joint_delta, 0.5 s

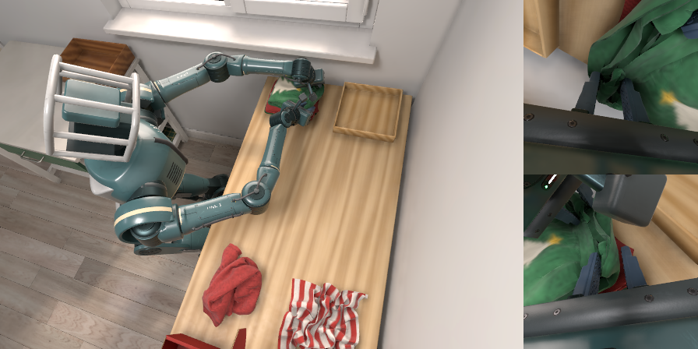R joints 79 1 -89 64 -136 38 47, 642 149 67, 65 51 -56, 59 -81 -4, 29. L joints 88 16 -89 44 -119 79 -78, 703 241 69, 37 32 -87, -90 37 -24, 30. Torso joints 275. Base. Camera 401 -562 1045, -1 45 -89, 95 -26 -14

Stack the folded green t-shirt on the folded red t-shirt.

R505503498473532482461507 L499442505397507476460506 T501 B500500500
